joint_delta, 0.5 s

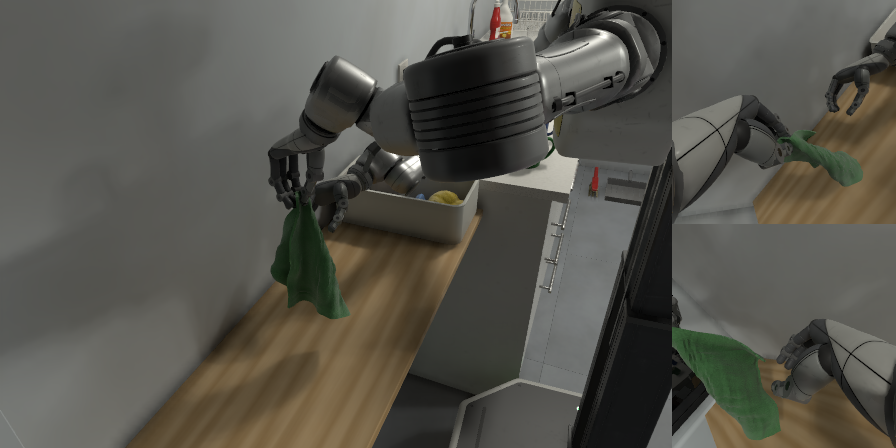R joints 35 21 -68 92 9 -15 109, 557 178 219, -21 90 -38, 98 22 0, 28, tips 15 29 134, 25 73 136, 6 72 135, -11 73 131. L joints 59 94 -75 142 46 -52 59, 516 325 374, 1 11 -99, -94 34 3, 0, tips 19 -50 131, 24 -65 136, 6 -61 135, -11 -56 131. Torso joints 927. Camera 139 1014 818, 35 -77 -54, -92 -38 -6

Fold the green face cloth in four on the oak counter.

R468453539481436470523501t500500500 L337429710524492342553500t502477488i498521492m500511495r500500500
